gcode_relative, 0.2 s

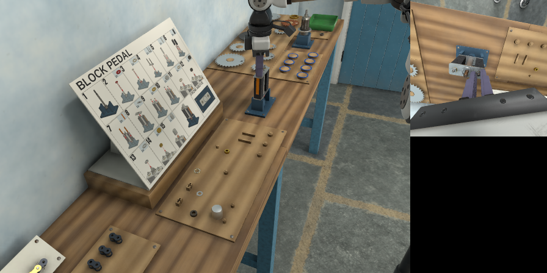R 667 -301 142, 0 -1 -100, -39 92 -1, 10. Camera 354 624 643, 39 -69 -61, -89 -45 -7

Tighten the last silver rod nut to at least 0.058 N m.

G91 G1 X0.0 Y0.0 Z0.0 A0.1 B0.0 C-0.7 S20.3
